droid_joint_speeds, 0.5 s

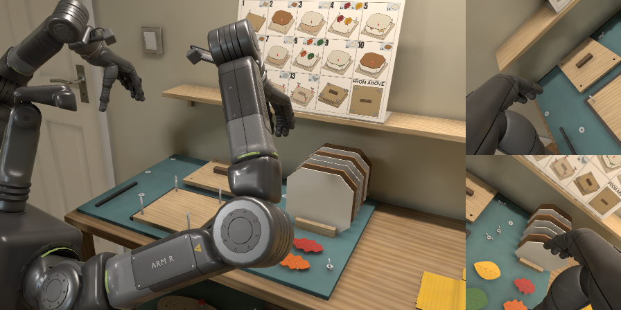R joints 163 57 -82 87 -84 109 -148, 494 -337 285, 0 0 -100, 100 0 0, 96, tips 15 -12 123, 21 106 124, 4 106 125, -13 107 122, -28 104 102. L joints 163 20 -77 83 100 -108 66, 475 47 304, 0 0 -100, -100 0 0, 96, tips 15 12 123, 21 -106 124, 4 -106 125, -13 -107 122, -28 -104 102. Torso joints 56. Base. Camera -175 -757 578, 75 54 -39, 58 -81 -1

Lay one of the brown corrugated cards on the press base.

[0.00, -0.01, 0.00, 0.00, 0.00, 0.00, 0.01, 0.00, 0.000, 0.000, 0.000, 0.000, 0.000, 0.000, 0.000, 0.000, 0.000, 0.000, 0.000, 0.000, 0.000, 0.000, 0.000, 0.00, 0.01, 0.00, 0.01, 0.00, 0.00, 0.00, 0.00, 0.000, 0.000, 0.000, 0.000, 0.000, 0.000, 0.000, 0.000, 0.000, 0.000, 0.000, 0.000, 0.000, 0.000, 0.000, 0.000, 0.001, -0.258, 0.128]
